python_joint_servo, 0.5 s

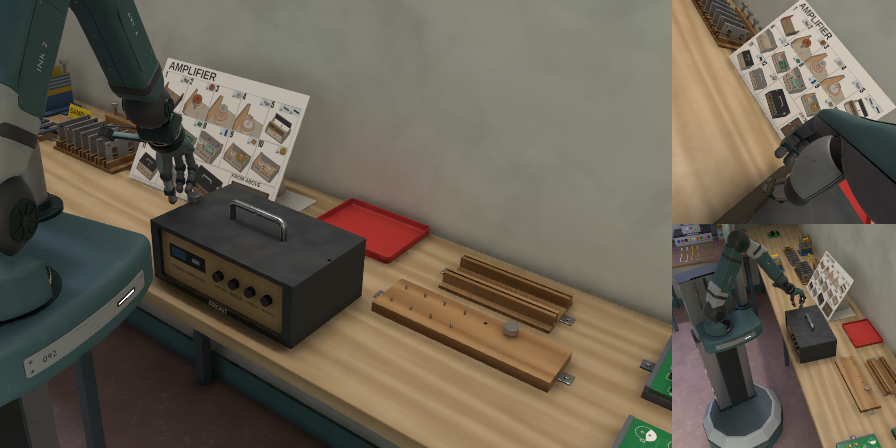R joints -100 26 124 -7 0, -41 497 143, 1 0 -100, -17 98 0, 29, tips 15 25 124, 21 68 125, 4 68 125. Torso joints 649. Base. Camera 664 -471 722, -32 82 -48, 92 39 5
arm.servo_j([-1.740, 0.462, 2.158, -0.123, -0.007])
arm.gripper.move(0.029)
arm.move_thumb(0.015, 0.025, 0.124)
arm.move_index(0.021, 0.068, 0.125)
arm.move_middle(0.004, 0.068, 0.125)
torso.move(0.649)
base.move(0.000, 0.000, 0.000)

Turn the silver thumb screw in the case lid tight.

arm.servo_j([-1.612, 0.461, 2.161, -0.125, 0.001])
arm.gripper.move(0.028)
arm.move_thumb(0.015, 0.026, 0.124)
